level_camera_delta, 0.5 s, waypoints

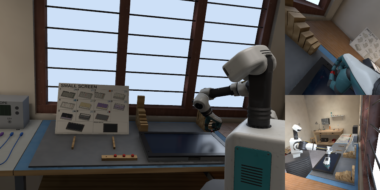R 455 540 1357, 4 100 0, 96 -4 29, 2, tips 18 33 107, 18 57 109, 6 44 65, -10 42 57, -22 41 52. Base. Camera 1433, 2 25 97, 100 -8 0

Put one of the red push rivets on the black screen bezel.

R531517524501514499498t499503499i501494496m500500500r500500501l500500500 B500500500
